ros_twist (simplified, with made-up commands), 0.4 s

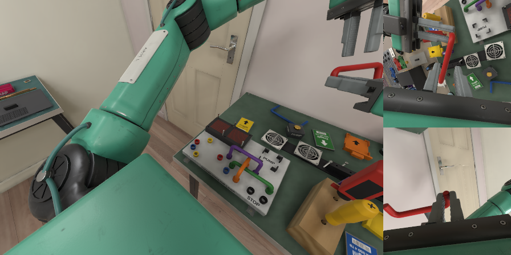R 520 21 332, 55 79 -27, -82 57 0, 11. L 587 21 381, -29 -42 -86, 49 70 -51, 26. Base. Camera 114 58 475, 51 47 -72, 68 -73 0

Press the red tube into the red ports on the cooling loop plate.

right_twist: {linear: {x: 0.001, y: -0.004, z: 0.000}, angular: {x: 0.00, y: 0.00, z: 0.00}}
right_gripper: {position: 0.000}
left_twist: {linear: {x: 0.001, y: -0.004, z: 0.000}, angular: {x: 0.00, y: 0.00, z: 0.00}}
left_gripper: {position: 0.026}
cmd_vel: {linear: {x: -0.008, y: 0.052}, angular: {z: 0.000}}
